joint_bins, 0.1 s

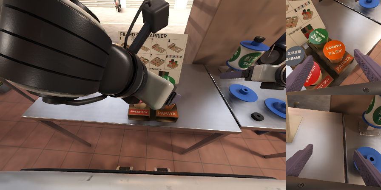R joints 111 93 -104 129 -121 62 50, 496 -412 986, 74 -8 -67, -11 -99 0, 101. L joints 117 25 -87 136 -107 70 81, 359 -51 1043, 53 -46 -71, -65 -76 0, 101. Torso joints 302. Base. Camera 147 2 1266, 64 2 -77, 3 -100 0

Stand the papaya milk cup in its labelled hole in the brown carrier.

done
